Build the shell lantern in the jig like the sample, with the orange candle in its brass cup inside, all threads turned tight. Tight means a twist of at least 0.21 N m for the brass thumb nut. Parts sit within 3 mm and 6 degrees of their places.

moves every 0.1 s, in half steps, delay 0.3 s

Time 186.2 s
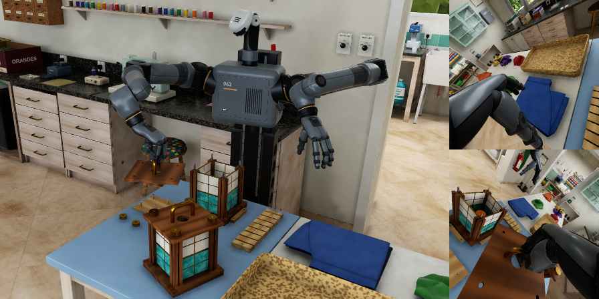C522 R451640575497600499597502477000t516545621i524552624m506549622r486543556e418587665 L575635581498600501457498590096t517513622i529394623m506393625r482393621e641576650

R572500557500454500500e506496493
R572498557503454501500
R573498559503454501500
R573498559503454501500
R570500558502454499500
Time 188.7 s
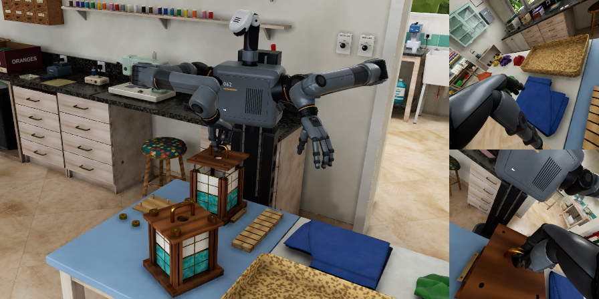C522 R499642612497600497567504575000t516545621i524552624m506549622r486543556e426588656 L575635581498600501457498590096t517513622i529394623m506393625r482393621e641576650

R500502500501500502500
R498508496502502504500
R498508496502504505500
R497508499
R498508501
R501510502
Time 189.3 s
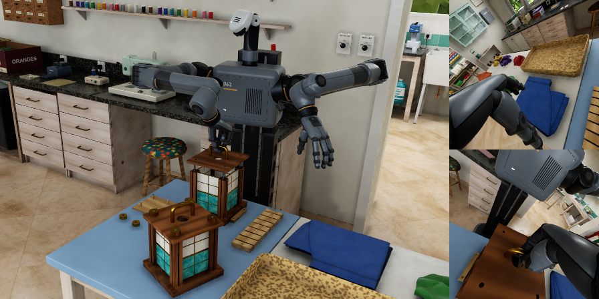C522 R498644612496600498567504574000t516545621i524552624m506549622r486543556e427588656 L575635581498600501457498590096t517513622i529394623m506393625r482393621e641576650

R501510502
R500508500
R500504500
hold
hold
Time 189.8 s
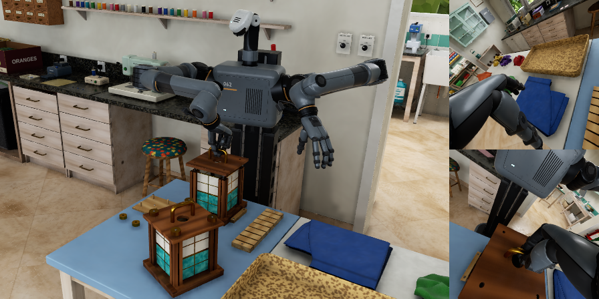C522 R498647612494600499568504573000t516545621i524552624m506549622r486543556e427589655 L575635581498600501457498590096t517513622i529394623m506393625r482393621e641576650

hold
R501504502
R500512500
R500516500
R500516500
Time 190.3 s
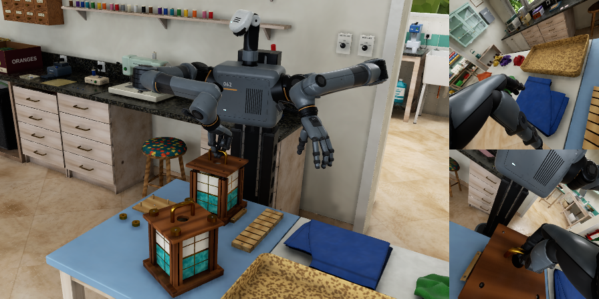C522 R498647612494600499568504573000t516545621i524552624m506549622r486543556e427590655 L575635581498600501457498590096t517513622i529394623m506393625r482393621e641576650

R501514502
R501512502
Re502494499
Ri498479489
hold
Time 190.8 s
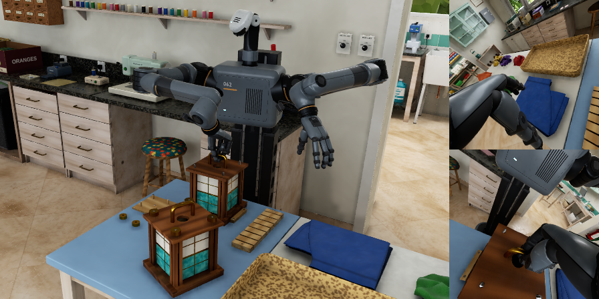C522 R498652612495600499568504573000t516545621i524552624m506549622r486543556e427592655 L575635581498600501457498590096t517513622i529394623m506393625r482393621e641576650

R500500500
R500502500t505525487i499484493m500490495
R500500500t501509496i500494498m500497498
Rt500499500i500501500m500501500
R500496500t500499500
Rt500499500i500501500m500501500
Rt499498500i500502500m500502500
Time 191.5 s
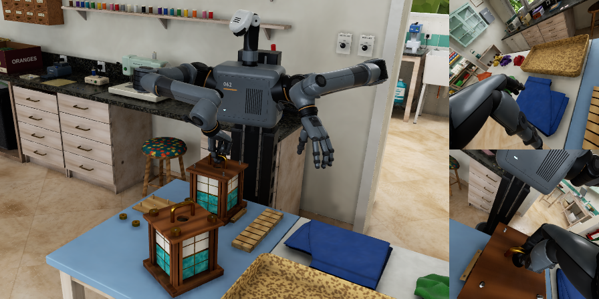C522 R498653612495600499568504573000t516545622i524553625m506549622r486543556e427591655 L575635581498600501457498590096t517513622i529394623m506393625r482393621e641576650

Rt499494500i501506499m500506500r500499502
Rt500487501i501511500m500513502r500498505
Rt500482502i501514500m500516502r500497506
Rm500514502r500498507
R498498501t500491501r500499505
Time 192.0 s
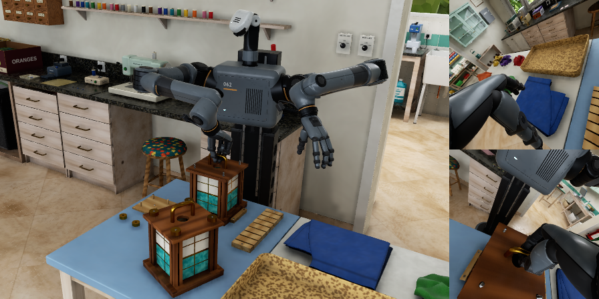C522 R498652612495600499568504573000t516540622i524557624m506553622r486543557e427591655 L575635581498600501457498590096t517513622i529394623m506393625r482393621e641576650

R498490501r500500504e502492499 L500492500e501492497
R500478500i500501500m500502500e502478499 L500478500e501478497
R501464502e501466497 L500464500e499466498
R501454502e502460499 L501452502e500460500
R500454500e502460499 L501452502e500460500
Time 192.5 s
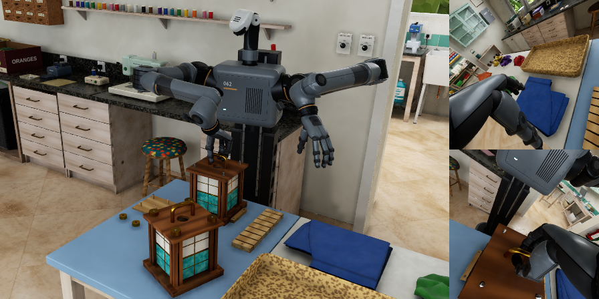C522 R498650612495600499568504573030t516524624i526570625m506570624r487540566e427591655 L575634581498600501457498590096t517513622i529394623m506393625r482393621e641575650

R500456500e502460499 L500456500e499462498
R500460500e502462499 L500462500e499462498
R500462500e502462499 L500464500e499462498
R498464501e502464499 L500464500e499462498
R499464503e502462499 L500462500e499462498
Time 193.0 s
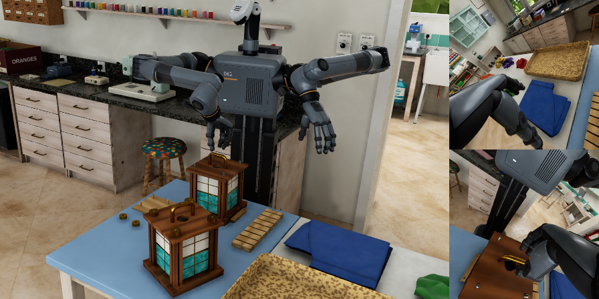C522 R498638612495600499568504573031t516523624i526570625m506571624r487540566e427580655 L575622581498600501457498590096t517513622i529394623m506393625r482393621e641565650

R501464502e502462499 L501462502e499462498
R500462500e502464499 L501462502e499462498
R500470500e501466497 L500468500e500464496
R500484500e501476497 L500484500e500474496
hold
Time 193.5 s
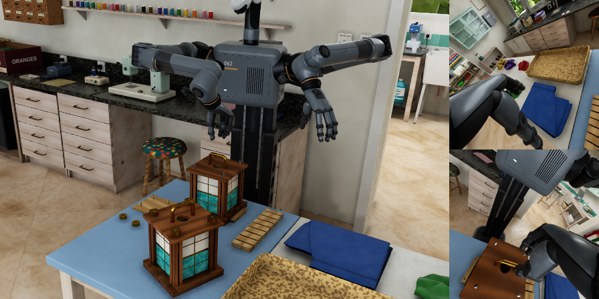C522 R498628612494600499568504573031t516523624i526570625m506571624r487540566e427569655 L575611581498600501457498590096t517513622i529394623m506393625r482393621e641554650

hold
hold
hold
R498496501
R498484501t500496500i500503500m500503500
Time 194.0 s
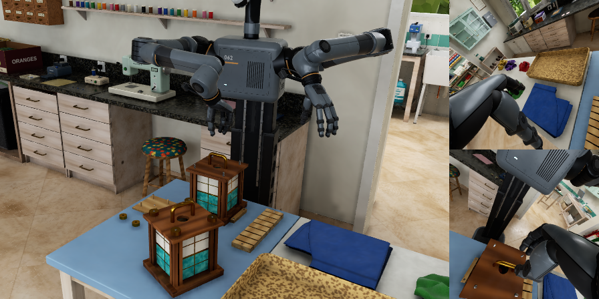C522 R498625612494600499568504573031t516523624i526570625m506571624r487540566e427564655 L575608581498600501457498590096t517513622i529394623m506393625r482393621e641549650

R493476499500504500500
R475490494502514499500i500503500
R453512488502528499500
R434540481500538500500
R423562480499544498500e456518544
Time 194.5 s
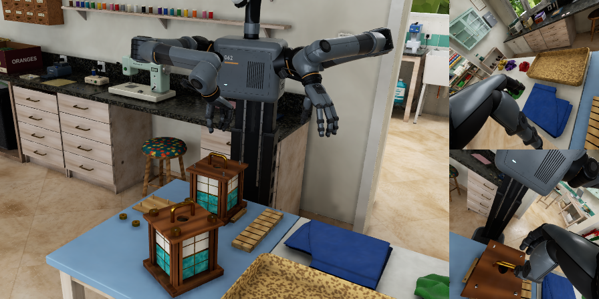C522 R497622611495600499570504572036t516520624i526573625m506573624r487540566e427563655 L575608581498600501457498590096t517513622i529394623m506393625r482393621e641548650

R418570480499548498500e460518542
R420570479499548498500e464520543
R422572478499546498500e471522537
R423572480498546501500
R422570478498548501500
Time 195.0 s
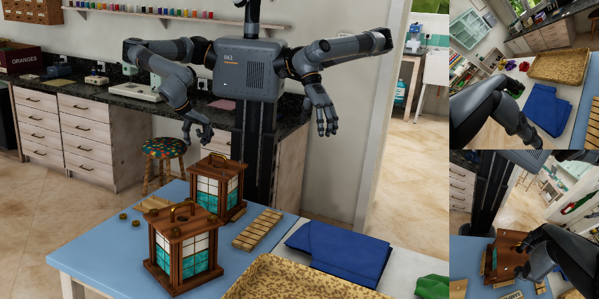C522 R478636606496600502592503539038t516520624i526574625m506574624r487540566e417567666 L575608581498600501457498590096t517513622i529394623m506393625r482393621e641548650

R420570479499548498500
R420570479497546499500
R420572479498546501500
R420570479498548501500e493524514
R423570480497548499500e497524508
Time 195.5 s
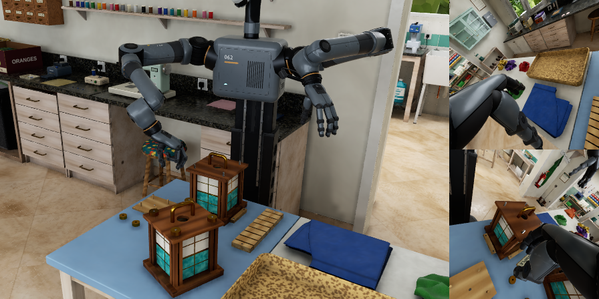C522 R456656600498600503600502494038t516520624i526574625m506574624r487540566e410574675 L575608581498600501457498590096t517513622i529394623m506393625r482393621e641548650

R422570478497546499500
R423572480498546501500
R423572480498548501500
R425568479496546502500
R434562481498540501500
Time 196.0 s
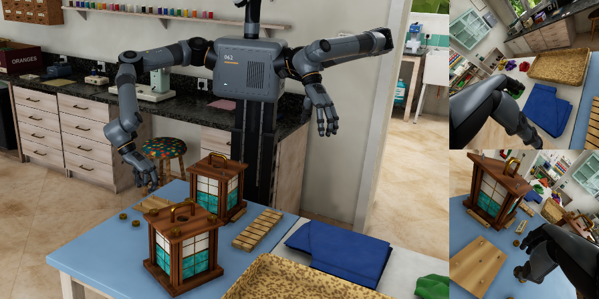C522 R434676595500600503587502451038t516520624i526574625m506574624r487540566e409582679 L575608581498600501457498590096t517513622i529394623m506393625r482393621e641548650

R449554484498532501500
R472538491498518501500
R491522495498506501500e509512491
R499510498
hold
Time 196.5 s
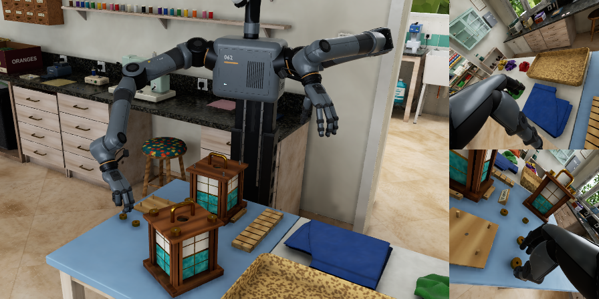C522 R416694590501600502563501422038t516520624i526574625m506574624r487540566e412594678 L575608581498600501457498590096t517513622i529394623m506393625r482393621e641548650

hold
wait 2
R503512501
R503522501t501504500i500497500m500498500
R503524501498500501500t501507500i500495500m500496500
R502518499i500495500m500496500
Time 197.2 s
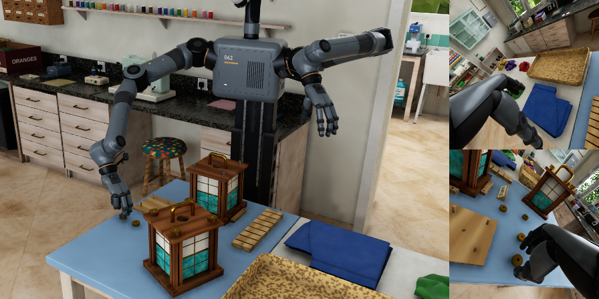C522 R416696590500600502562501422038t516520624i526574625m506574624r487540566e414595676 L575608581498600501457498590096t517513622i529394623m506393625r482393621e641548650

R500510500t500505500i500495500m500496500
R500502500t500504500i500495500m500496500
Rt500504500i500495500m500496500
Rt500501500i499494500m500496500
Rt500499500i500500499m500495501
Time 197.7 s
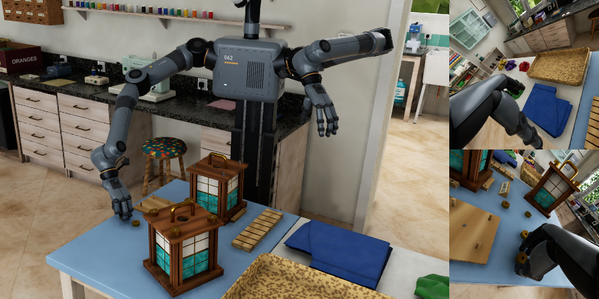C522 R416701590500600501562501422026t517526624i525569625m506569624r487540566e416599675 L575608581498600501457498590096t517513622i529394623m506393625r482393621e641548650

Ri500500499m500495500
Rm500498500
Rt500508498i500495499m500499498
Rt501512497i499493499m500498498r500500497
Rt500510498i500494500
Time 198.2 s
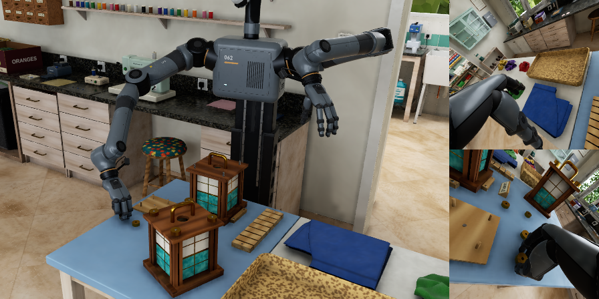C522 R416701590500600501562501422023t517526624i525566624m506564625r487540566e416599675 L575608581498600501457498590096t517513622i529394623m506393625r482393621e641548650

R500498500t501511498i499494499m500496499r500500497
R500484500500496500500t501512497i499493498m500495498r500500497
R500468500500490500500t502512497r500500497
R500440500500470500500i499492498
R501418502500450500500t502512497r500500497e493466490
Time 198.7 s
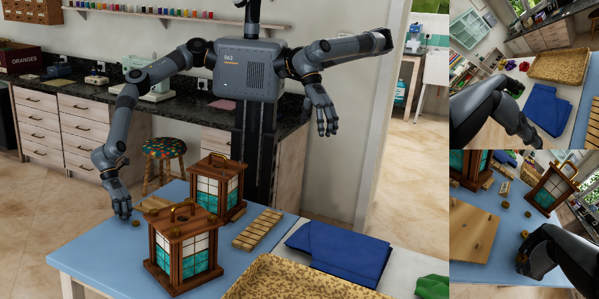C522 R416700590500600501562501422020t516528624i525565625m506564624r487540563e416599676 L575608581498600501457498590096t517513622i529394623m506393625r482393621e641548650

R500404500500440500500t502513497e500462476
R500400500502438499500t502515496i499491497m500494498r500501497
R500400500502436499500t502516496i499490497
R500402500503436501500
R505406502503436501500r500501499
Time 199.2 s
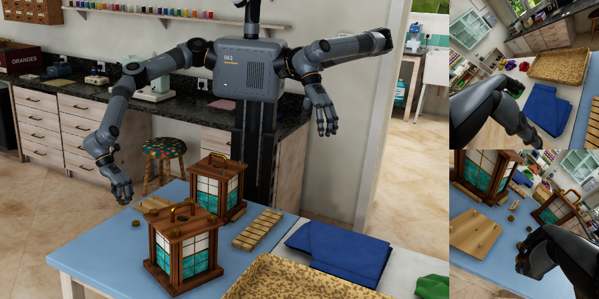C522 R416683590499600500585501447019t517528624i525565625m506563624r487541559e413592674 L575608581498600501457498590096t517513622i529394623m506393625r482393621e641548650

R513414505502436499500e525464458
R523428507500436500500
R536442508501436502500
R550458513503436501500
R560472517503436501500
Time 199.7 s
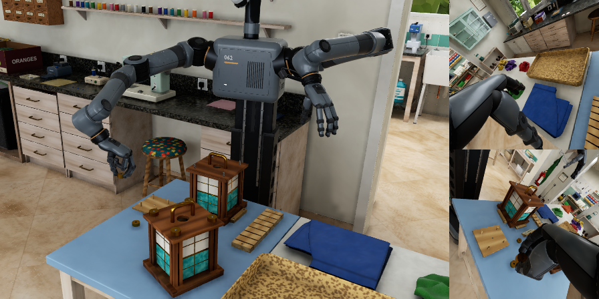C522 R417657591499600500600501505019t517528624i525564625m506563624r487542557e418583665 L575608581498600501457498590096t517513622i529394623m506393625r482393621e641548650

R568486520503436501500e511488486
R575492521500436500500e509490487
R581496523500438500500e508496490
R582498522500438500500e516496482
R581500523503438501500e521494479
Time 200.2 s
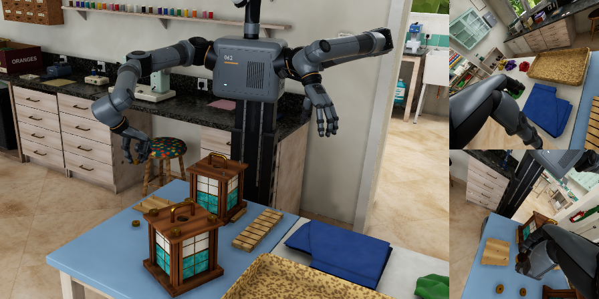C522 R431647594498600499579502562019t517528624i525564625m506563624r487542557e421578661 L575608581498600501457498590096t517513622i529394623m506393625r482393621e641549650

R580500521501438502500
R580500521500438500500
R580498521502438499500e531478473
R581500523502438499500e535470471
R580500521500438500500e541468468
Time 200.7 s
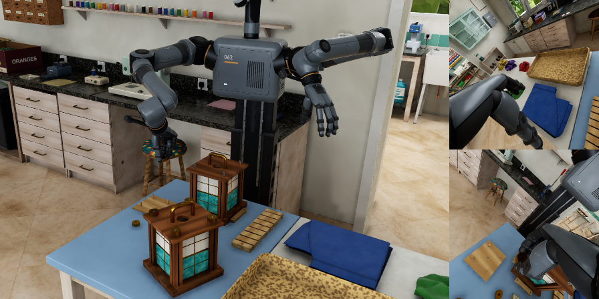C522 R453647600498600498529502596019t517528624i525564625m506563624r487542557e425577657 L575608581498600501457498590096t517513622i529394623m506393625r482393621e641548650

R570502519500446500500e539476474
R555504515500456500500
R533510509500474500500
R511514504
R500510500500498500500
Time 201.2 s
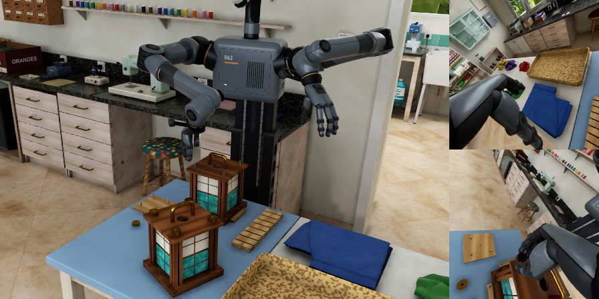C522 R475647605500600498472502596019t517529624i525564625m506563624r487542557e435570649 L575608581498600501457498590096t517513622i529394623m506393625r482393621e641548650

R498502501500500500500
hold
hold
hold
hold
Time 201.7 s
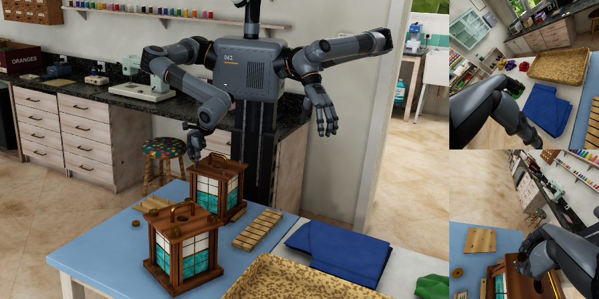C522 R479649607500600498460502592019t517529624i525564625m506563624r487542557e437571647 L575608581498600501457498590096t517513622i529394623m506393625r482393621e641548650

hold
R498504501499500503500
R498508501500500504500
R499510503500500504500
R500510500
R500512500
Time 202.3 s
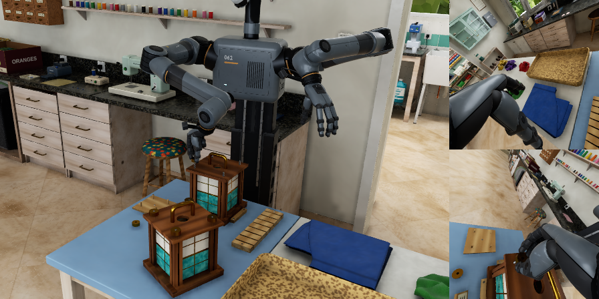C522 R479649607499600498461502592019t517529624i525564625m506563624r487542557e437571647 L575608581498600501457498590096t517513622i529394623m506393625r482393621e641548650

R500512500
R501510502
R501510502
R498512501
R498508501
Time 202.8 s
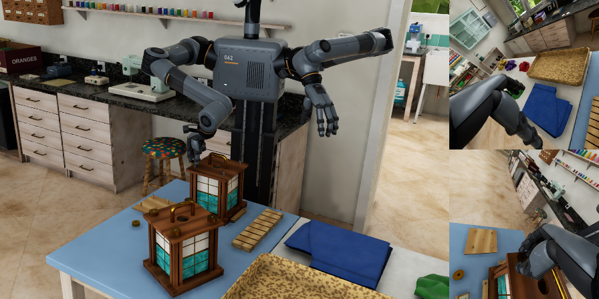C522 R479652607497600498461501592019t517528624i525564625m506563624r487542557e438573647 L575608581498600501457498590096t517513622i529394623m506393625r482393621e641548650

R500500500
hold
R498500501
hold
hold
Ri499490497m500496499r500501500
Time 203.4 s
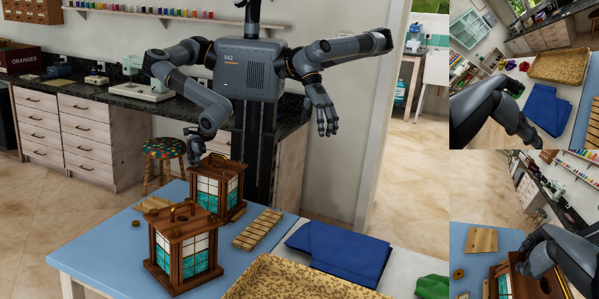C522 R479654607497600498461501592019t517528624i525564625m506563624r487542557e439574647 L575608581498600501457498590096t517513622i529394623m506393625r482393621e641548650

Rt502515496i499491497
R499500503500532500500t501507499i500496499m500498500
R499500503500576500500t500499500i500501500m500500499r500499500
R499500503500600500500e471508518
R497502503500608500500
R496500502500608500500t501502500e447500537
R499500503499606498500m500499500
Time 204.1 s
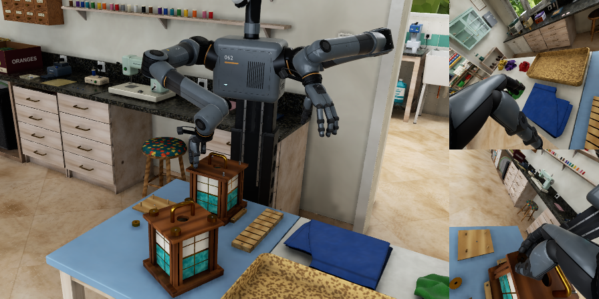C522 R479654607496600498487501599021t516527624i525564625m506563624r486543557e437576648 L575608581498600501457498590096t517513622i529394623m506393625r482393621e641548650

R501498502497608499500t501503499e433486557
R500498500498608501500
R498498501499608498500t501504499m500497500
R498498501499608498500t500505499i500499500m500498500r500498510e446470569
R499500503497598499500t500508498i500496499m500496498r500498508
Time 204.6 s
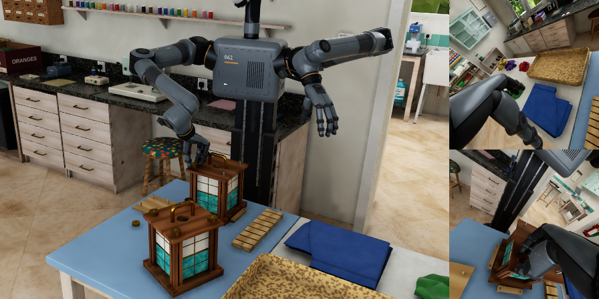C522 R479654607496600503578502563023t516525624i525565625m506565624r487542557e423575659 L575608581498600501457498590096t517513622i529394623m506393625r482393621e641549650

R498500501497584499500t501514497i499493498m500492497r500500504e474454545
R497500499498576501500m500491496r500500497e490442526
R497500499498566501500r500500497
R497500499497556499500t501509497m500492497r500500497
R498500501499550498500t501508498i500496499m500493498r500500497
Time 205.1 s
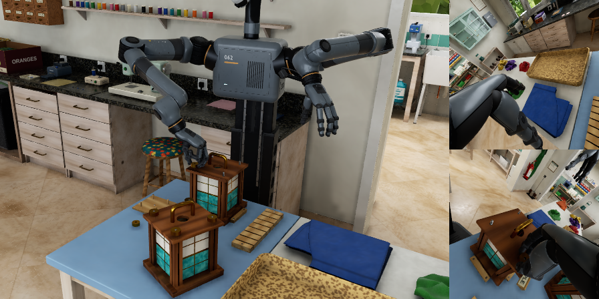C522 R479654608499600505596503474019t516530623i525563624m506567625r487540564e410566675 L575608581498600501457498590096t517513622i529394623m506393625r482393621e641548650

R499500503499554498500t500506498m500494498e477550537
R499502503498564501500r500501498
R497500503498574501500t500505499i500497499r500501498
R499500503498586501500i500496499m500492498
R500500500498598501500t501506498m500491497r500501499
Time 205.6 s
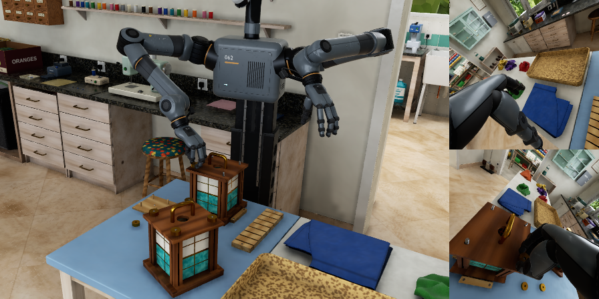C522 R479654607501600506568503426018t517531623i525563624m506567625r487540559e408563681 L575608581498600501457498590096t517513622i529394623m506393625r482393621e641549650

R500500500498606501500t501507498i500495499
R498500501499608503500t501506499m500493498r500501499
R499500503499578503500t500503499i500498499m500497499
R500500504499534503500t499500500i500500499m500501500r500499500
R498500505499478503500t499499500i500501500e494484507
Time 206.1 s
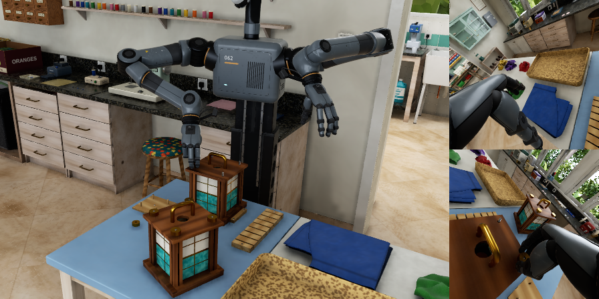C522 R479654607505600502489503401019t517531623i525564625m506568625r487542557e407583683 L575608581498600501457498590096t517513622i529394623m506393625r482393621e641549650

R498500505502428504500t499498500i500502500m500502500
R497500503502400504500t500497500i500502500m500502500
R499500503501390502500t500497500i500502500m500504500e474438540
R500500500499396503500t500497500i500501500
R501498497498408501500i500501500m500501500
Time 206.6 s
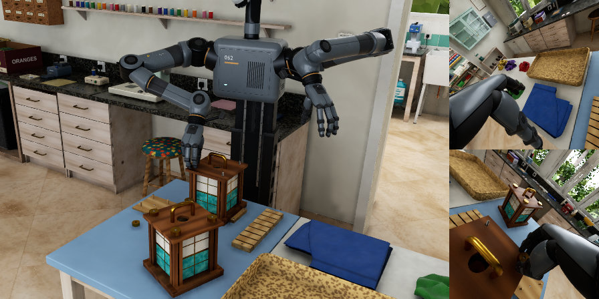C522 R479654607503600502479502402022t517529623i525567625m506569625r487541557e408585681 L575608581498600501457498590096t517513622i529394623m506393625r482393621e641548650

R502498499498416501500t500498500m500499500r500500501e511422475
R499496498498428501500i500501500m500498500r500499505
R498496496500442500500t500498500e525440462
R499498498500448500500r500499506
R500500500500444500500m500499499r500500505
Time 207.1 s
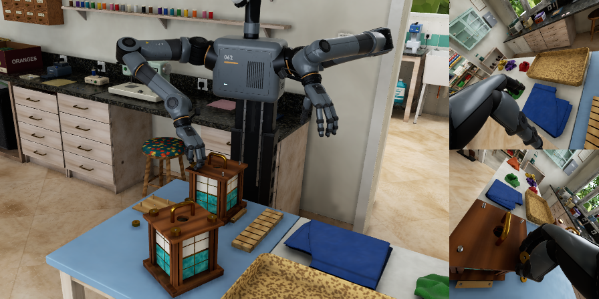C522 R479655608498600502565503424029t517526623i526569625m506572625r487541557e406568683 L575608581498600501457498590096t517513622i529394623m506393625r482393621e641548650

R501498502500434500500r500500504
R503500503502430499500r500500503
R503500501502422499500
R501500502502406499500e533538448
R501500502502394499500
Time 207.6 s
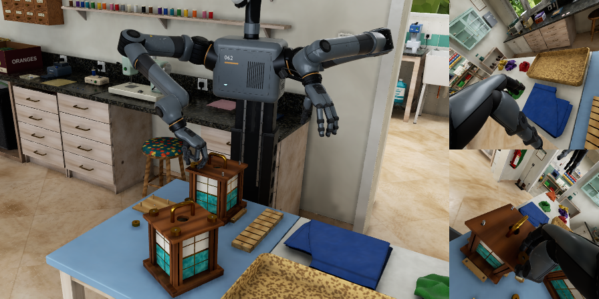C522 R479655607497600500596503471030t517524623i526570625m506570624r487540565e411563675 L575608581498600501457498590096t517513622i529394623m506393625r482393621e641549650

R502500499501390502500
R502502499501390502500e566520433
R500500500501390502500
R498500501501390502500e565502449
R498500501501390502500
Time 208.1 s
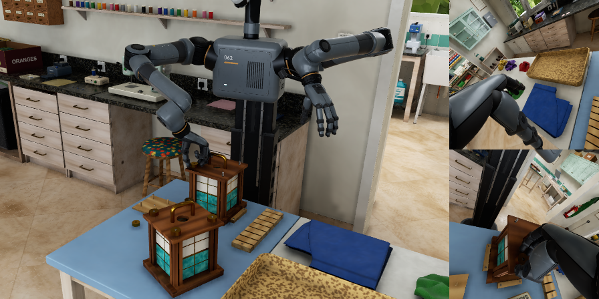C522 R479655607499600499582501557030t517523623i526570625m506570624r487540566e420574661 L575608581498600501457499590096t517513622i529394623m506393625r482393621e641548650

R500500500499390503500
R498500501499390503500t501507499i500496499m500497499r500500499e538492476
R497500499499412503500t501517496i499491498m500493498r500500497
R498500501499456503500t500499500i500496500m500497500r500500501
R499500503499510503500i500502501m500497501r500500501
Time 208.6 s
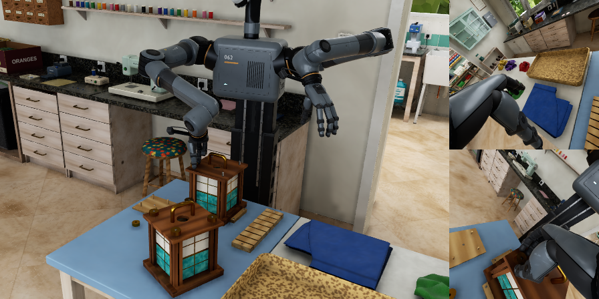C522 R479655607502600499492501600030t517523623i526570625m506570624r487540566e435575649 L575608581498600501457498590096t517513622i529394623m506393625r482393621e641548650

R499500503498566501500t500508498i500497499m500499500e486504508
R498502501498600501500t502524493i499490497m500492497r500500498
R497502499498612501500t504537486i499483494m500486493r500500497e459508525
R496502502501614502500t506537484i499483494m500486494
R495500504500614500500t508534485i499482494r500500497e439494545
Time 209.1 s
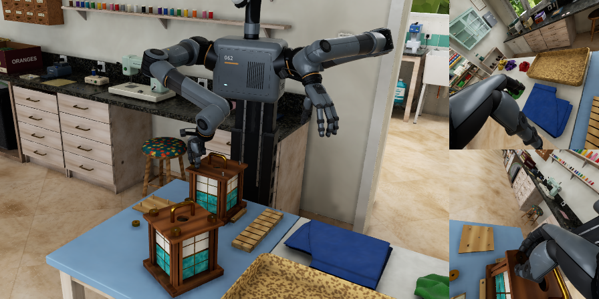C522 R479655607501600499475501597025t517525623i525567625m506565624r487540566e437574648 L575608581498600501457498590096t517513622i529394623m506393625r482393621e641548650

R496500506500616500500t508531487i499484495m500491496r500500497
R497500508500616500500t508527490i499487496m500492497e431482566
R499502507500616500500t508522493i499489497m500494498r500500497
R500502509498616501500t509517495i499492498m500497499e446462569
R500502509498604501500t508513497i499494499m500499500r500501497e459454560
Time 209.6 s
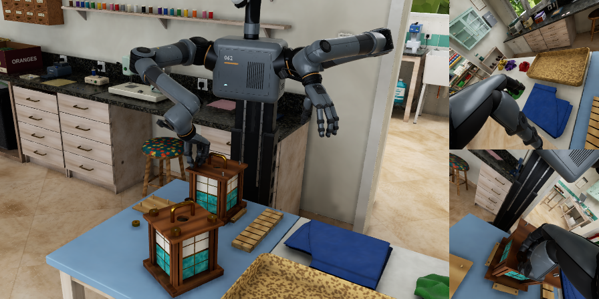C522 R479655606499600499573501568016t513530622i525564624m506560622r487540562e423574658 L575608580498600501457498590096t517513622i529394623m506393625r482393621e641549650

R500502511500580500500t507509498i500496499m500501500e477458541
R502502510501562497500t506508499r500501498e491454524
R504502509499556498500t506507499i500496499m500501500r500501499
R503502507500554500500t505510498i499494499m500499500r500501499
R504502509500548500500t505513496i499493498m500497499r500501499
